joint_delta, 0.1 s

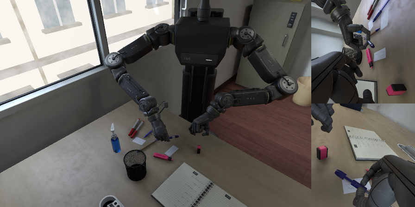R joints 65 48 -99 103 45 -23 59, 492 -88 46, -10 37 -92, 91 41 7, 0, tips 15 29 91, 16 46 92, 5 38 53, -8 36 47, -18 35 43. L joints 44 44 -71 117 30 -45 -9, 486 54 94, 51 5 -86, -23 97 -8, 17, tips 14 -19 91, 14 -60 91, 5 -37 62, -8 -34 56, -18 -33 50. Torso joints 712. Camera 1175 62 774, -77 -23 -59, -26 96 -4

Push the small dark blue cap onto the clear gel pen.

R521458459461506460448501t501509496i502491495m500500501r500500500l500500500 L508507467472498550428501t500501500i500500500m500500500l500500500
